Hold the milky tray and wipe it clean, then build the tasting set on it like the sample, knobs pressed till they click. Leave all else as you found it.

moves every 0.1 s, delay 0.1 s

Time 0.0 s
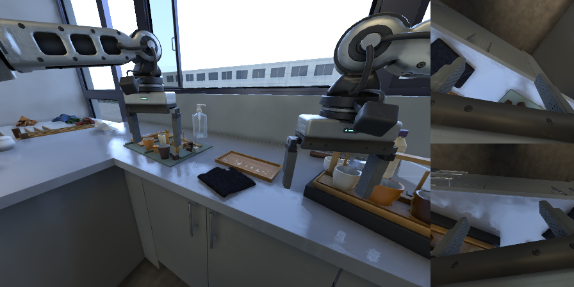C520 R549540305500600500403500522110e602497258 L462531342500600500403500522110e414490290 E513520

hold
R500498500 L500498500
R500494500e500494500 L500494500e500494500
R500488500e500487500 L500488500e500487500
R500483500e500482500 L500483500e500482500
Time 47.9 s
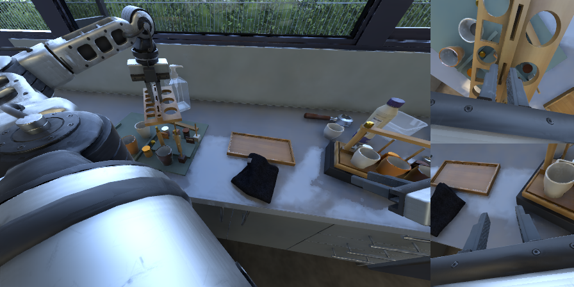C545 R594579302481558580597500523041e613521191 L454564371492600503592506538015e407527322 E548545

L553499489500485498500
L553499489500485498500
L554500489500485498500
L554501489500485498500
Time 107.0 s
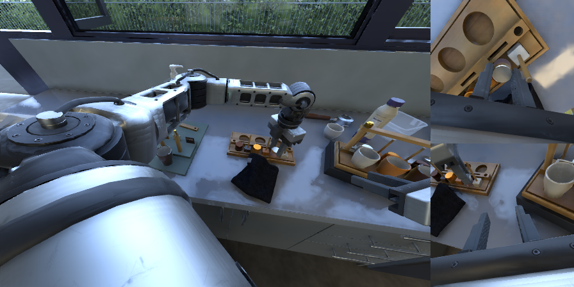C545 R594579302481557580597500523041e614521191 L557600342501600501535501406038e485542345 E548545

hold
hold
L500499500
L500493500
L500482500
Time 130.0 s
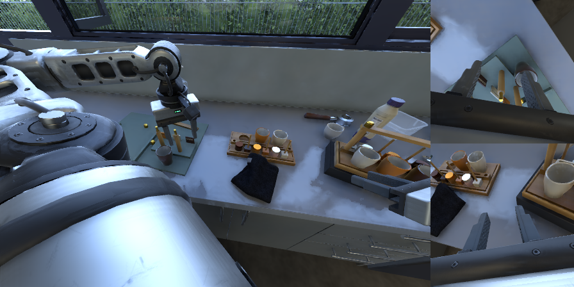C545 R594579302481557580597500523041e614522191 L470576333500600500408500461063e401523312 E548545

L457515506500504500500
L468519504500503501500
L482519503500502501500
L493514502
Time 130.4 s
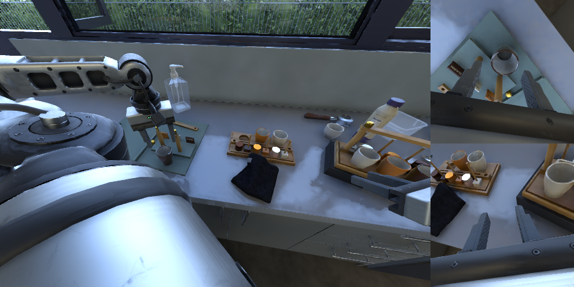C545 R594579302481557580597500523041e614522191 L456584335500600500406500465063e395519298 E548545

L498506501
hold
L500500500
hold
L500507500
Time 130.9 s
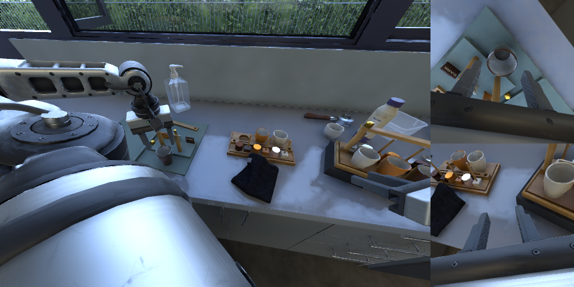C545 R594579302481558580597500523041e614521191 L456585335500600500406500465063e395519298 E548545

L501519500e501503505
L501524500e502504507
L501520500
L500513500
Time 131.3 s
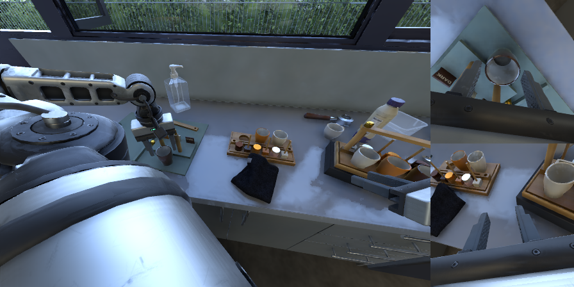C545 R594579302481558580597500523041e614521191 L456594335500600500406500465063e396520301 E548545

L500507500
hold
hold
L500500500500500500478
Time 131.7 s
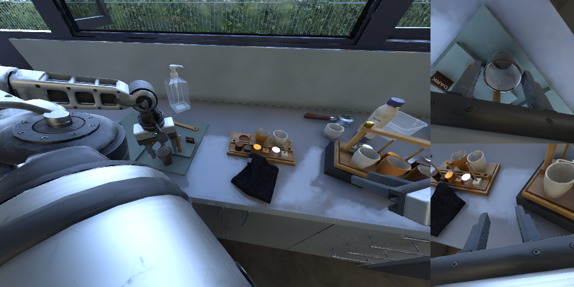C545 R594579302481558580597500523041e614521191 L456596335500600500406500465063e396520301 E548545

hold
hold
hold
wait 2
L500494500
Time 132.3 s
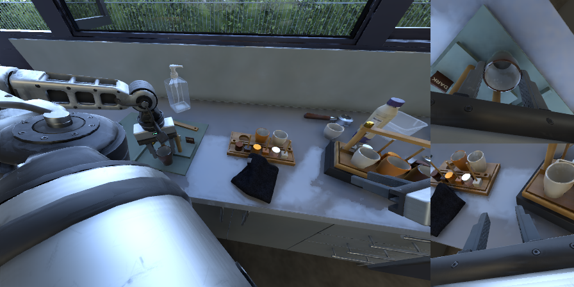C545 R594579302481558580597500523041e614522191 L456596335500600500406500465052e396520301 E548545

L500486500
L500473500
L500461500
L501453501500498500500e498504495
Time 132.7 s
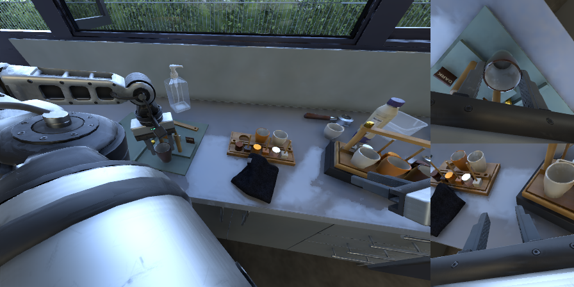C545 R594579302481558580597500523041e614522191 L456587335500600500406500465052e395519298 E548545

L502450504500497500500e501505503
L507452510500496500500e506504517
L514457515499495500500e512504531
L528471519499495500500
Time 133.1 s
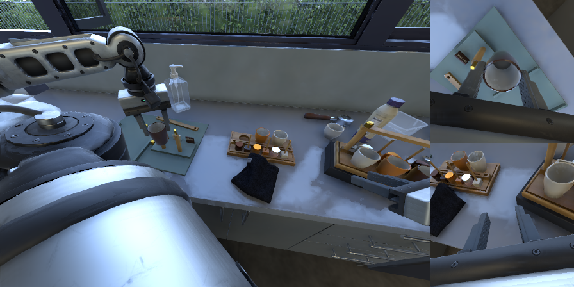C545 R594579302481557580597500523041e614522191 L458566338500600500408500461052e397521304 E548545

L541486520500495500500
L549495517500494500500
L551498513500494500500
L551501513500495499500
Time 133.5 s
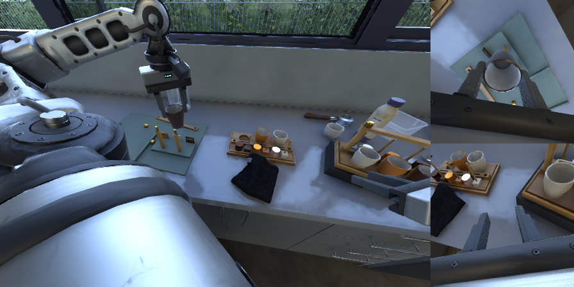C545 R594579302482558580597500523041e614521191 L476560346499600499412499453052e413525328 E548545

L550503514500495499500
L549503515500495500500
L549504516501495500500e549511527
L549505517501495499500e546507520
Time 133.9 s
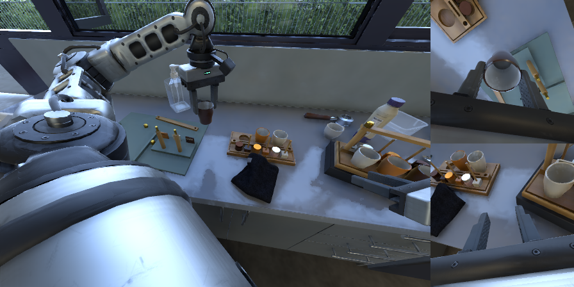C545 R594579302482558580597500523041e614521191 L498561352499600499415499447052e435532343 E548545

L548506518500495499500e544500516
L546512518500496500500e541495512
L544517518501495499500e537499508
L538526516501495499500e533505505
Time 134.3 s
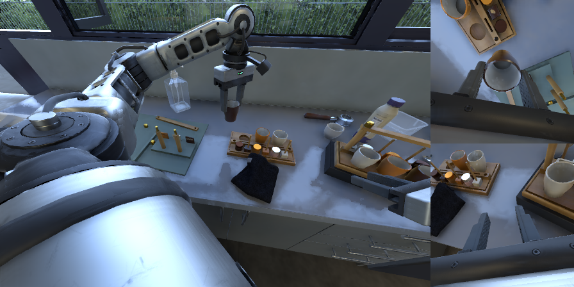C545 R594579302481558580597500523041e613521191 L519565360499600499420499440052e454532348 E548545

L530536513501496500500
L521542509501497499500
L512542505500498499500
L504535503
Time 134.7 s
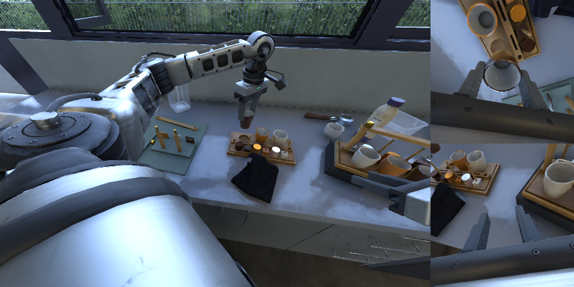C545 R594579302481558580597500523041e613521191 L531581364499600500424499436052e462538348 E548545

L500524502
L499512501
L499504500
hold
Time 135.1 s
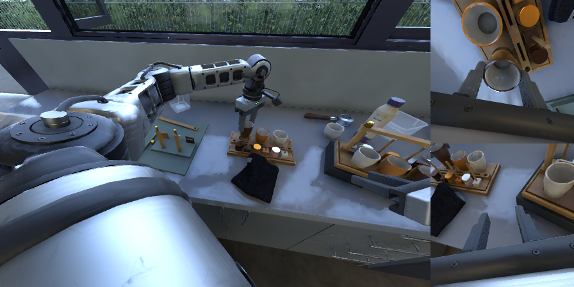C545 R594579302481558580597500523041e614521191 L532590365500600499424499435052e462540348 E548545

hold
L500500500
L500502500501500500500
L500504499
L500505499
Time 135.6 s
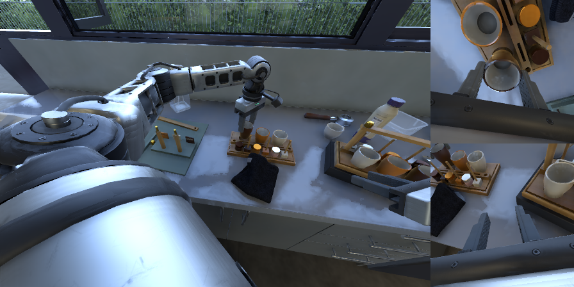C545 R594579302481558580597500523041e614521191 L532591365500600500424500435052e461540348 E548545

L500505500
L500505500
L500505500
L500504500
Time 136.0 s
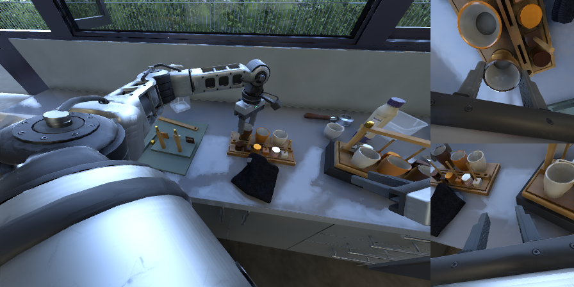C545 R594579302481558580597500523041e614521191 L532593365500600500424500435052e461541348 E548545

L500504500
L500504500
L500505500
L500505500
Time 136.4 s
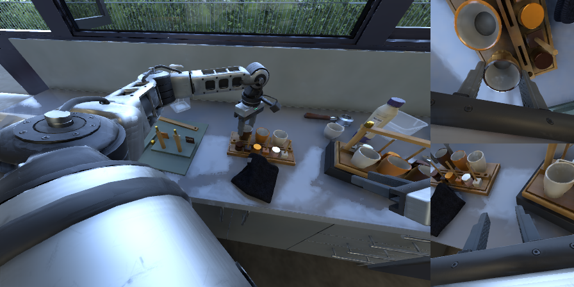C545 R594579302481558580597500523041e614521191 L532595365500600500424500435052e461542348 E548545

L500504500
L500503500
hold
hold
L500501500500500500511
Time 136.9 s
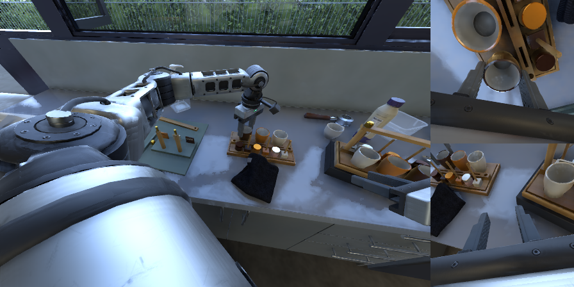C545 R594579302481557580597500523041e614521191 L532596365500600500424500435052e461542348 E548545

hold
hold
hold
L500497500
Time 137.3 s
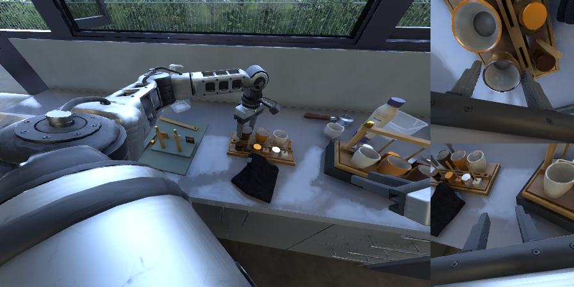C545 R594579302481558580597500523041e614521191 L532596365500600500424500435063e461543348 E548545

L500488500
L497479500500501500497
L487476498500506500500
L475479497500511501500
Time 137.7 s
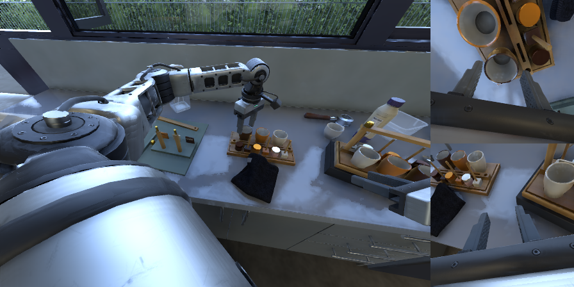C545 R594579302481557580597500523041e613521191 L529589364500600500421500438060e459540348 E548545

L468486496500515501500
L466493496500518500495
L465497495500518500500
L465498495499518500500
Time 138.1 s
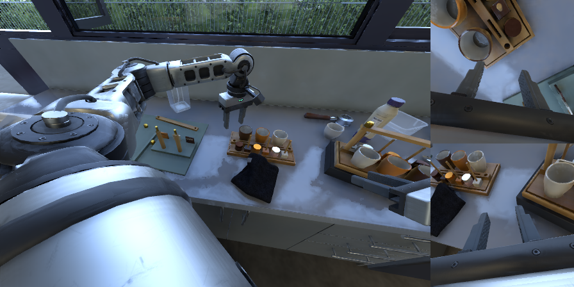C545 R594579302481557580597500523041e614521191 L515585362500600501408500460055e444537346 E548545

L465500496499518500500
L464501496500518501495
L464500495500518501500
L465500495500517500497
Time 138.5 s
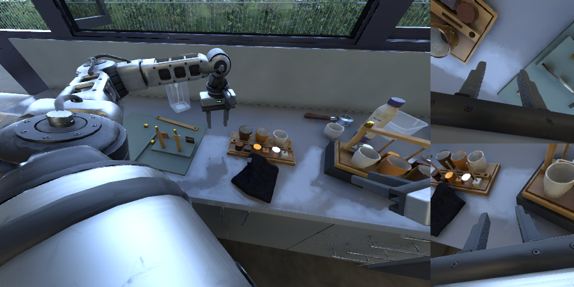C545 R594579302481557580597500523041e614521191 L499585360500600501401500487050e429533340 E548545

L465501496500517500500
L464502496500518501500
L465504495499518501500
L467506496499517500497
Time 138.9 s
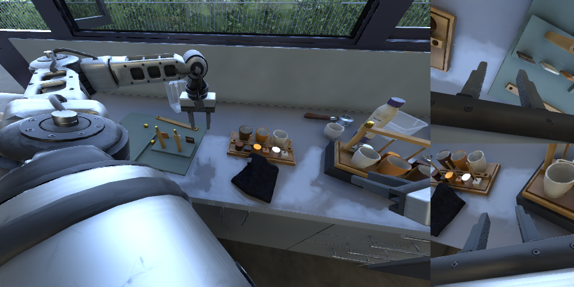C545 R594579302481557580597500523041e614521191 L483586359500600500401500514047e416528331 E548545

L473510497500513500500
L482512498500508500500
L492508499
L497502500
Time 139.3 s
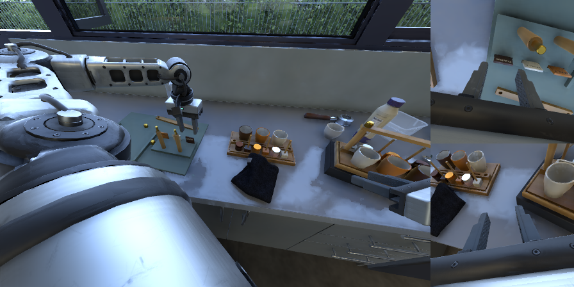C545 R594579302481557580597500523041e614521191 L475590358500600500404500527044e411525325 E548545

hold
hold
L501511500
L502522500500499500500
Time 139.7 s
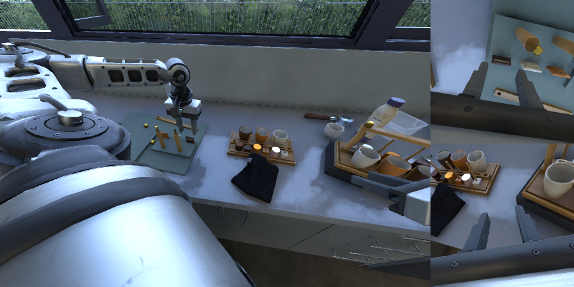C545 R594579302481557580597500523041e614521191 L475592358501600500404501527044e411525326 E548545

L501523500500498501500
L500517499
L500510499
L500504500
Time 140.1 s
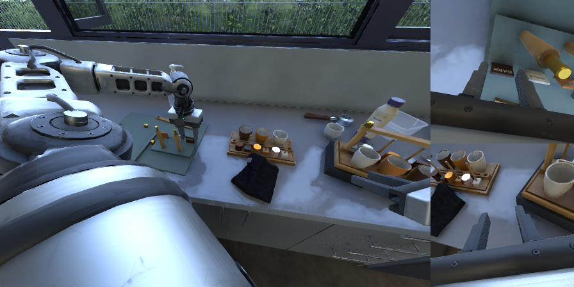C545 R594579302481558580597500523041e614521191 L475599357500600500403500525044e412526327 E548545

hold
hold
L500500500500500500479
hold
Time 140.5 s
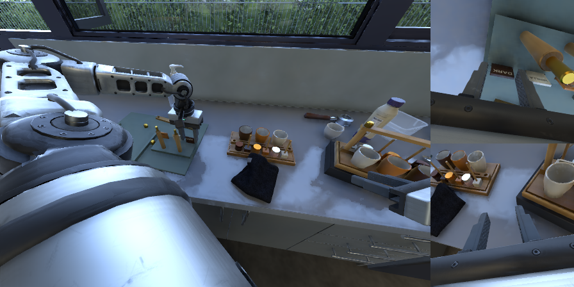C545 R594579302481557580597500523041e614521191 L475600357500600500403500525035e412526327 E548545

hold
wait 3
L500489500
L501477500
L505466500
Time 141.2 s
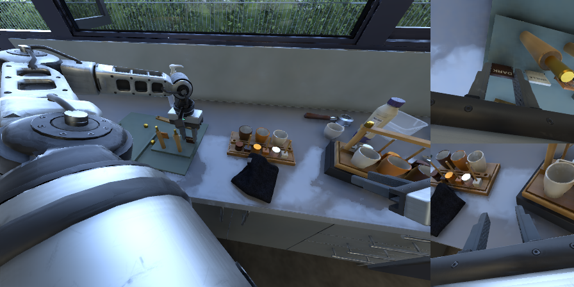C545 R594579302481558580597500523041e614521191 L475596357500600500403500525035e411525326 E548545

L510460500
L523461499
L536467498500499500500
L547479498
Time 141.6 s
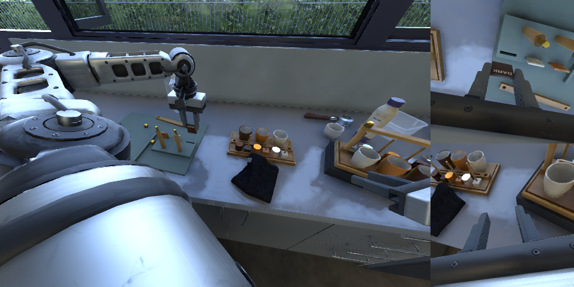C545 R594579302481557580597500523041e614521191 L483580357500600500403500525035e417528332 E548545

L552490498e544513531
L554496499500499500500e548509528
L554500499500499499500e550508523
L554505498500499499500e549511518
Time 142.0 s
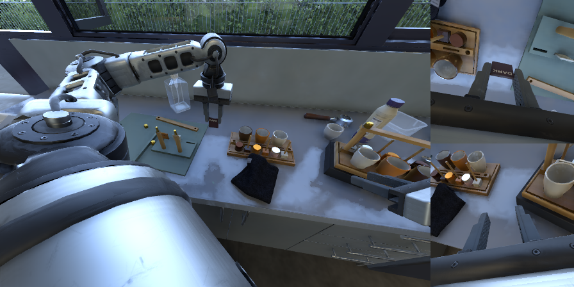C545 R594579302481558580597500523041e614522191 L505575356499600500403499524035e438533344 E548545

L551511498
L543521498500499500500
L534530498
L520530499
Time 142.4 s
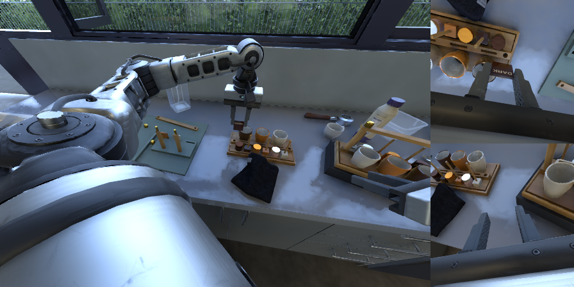C545 R594579302481558580597500523041e613521191 L526582355499600500403499522035e456538348 E548545

L508525500
L502515501
hold
hold
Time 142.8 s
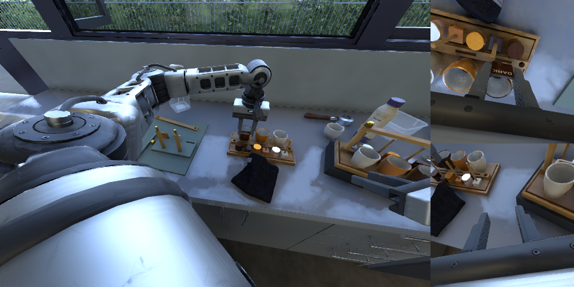C545 R594579302481558580597500523041e614521191 L530591355499600500403499522035e458541348 E548545

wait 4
L499500500
hold
hold
hold
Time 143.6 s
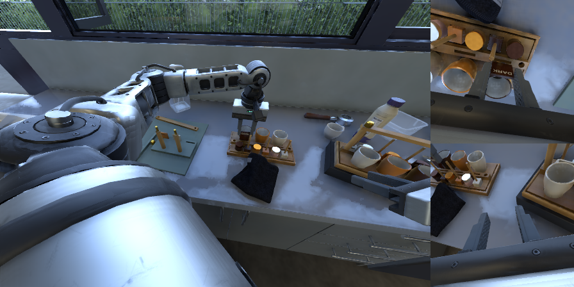C545 R594579302481558580597500523041e614521191 L529591355500600500403500522035e458541348 E548545

L500501500
L500504500
L500505500
L500505500
L500505500
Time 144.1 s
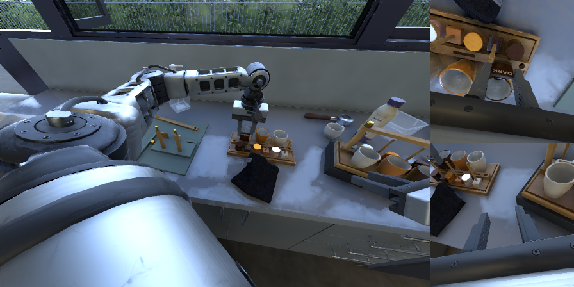C545 R594579302481558580597500523041e614521191 L529592355500600500403500522035e458542348 E548545

L500505500
L500505500
L500505500
L500507500499500500500
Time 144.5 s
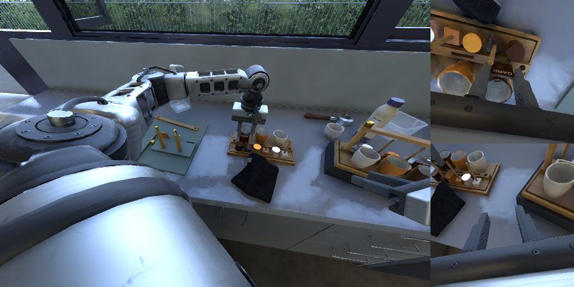C545 R594579302481557580597500523041e614521191 L529594356499600500403499522035e458542348 E548545

L500510500
L500501501500500500500
L500500500
hold
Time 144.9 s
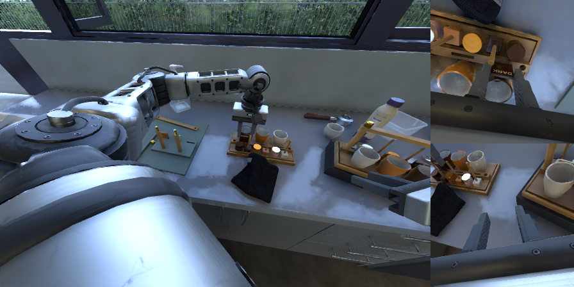C545 R594579302481558580597500523041e613521191 L529594355499600500403499522035e458542348 E548545

hold
hold
hold
L500498500499500499500
L500496500
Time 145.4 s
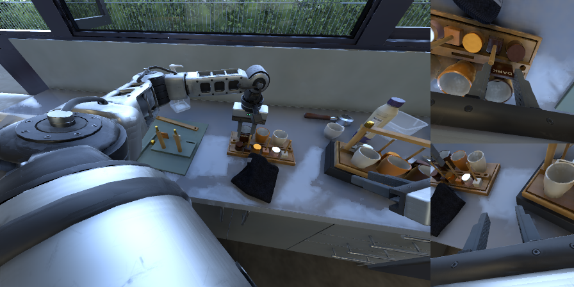C545 R594579302481557580597500523041e613521191 L529593355500600500403500522035e458542348 E548545

hold
hold
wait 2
L500501500
L500503500
